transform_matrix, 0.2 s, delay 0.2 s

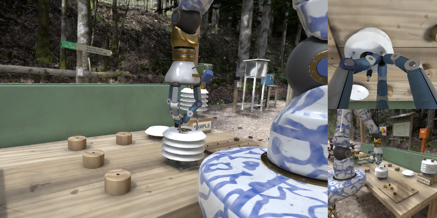R 369 40 144, 0 0 -100, 50 86 0, 7, tips 0 -12 146, 9 5 146, -10 5 146. Camera -109 438 266, 80 -57 -16, -58 -82 4
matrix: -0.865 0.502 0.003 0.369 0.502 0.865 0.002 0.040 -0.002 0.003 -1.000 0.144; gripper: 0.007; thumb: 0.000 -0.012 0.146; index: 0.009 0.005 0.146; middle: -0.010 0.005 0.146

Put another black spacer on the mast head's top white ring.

matrix: -0.865 0.502 0.003 0.369 0.502 0.865 0.002 0.040 -0.002 0.003 -1.000 0.120; gripper: 0.000; thumb: 0.000 -0.001 0.140; index: -0.007 -0.001 0.137; middle: 0.005 -0.006 0.135
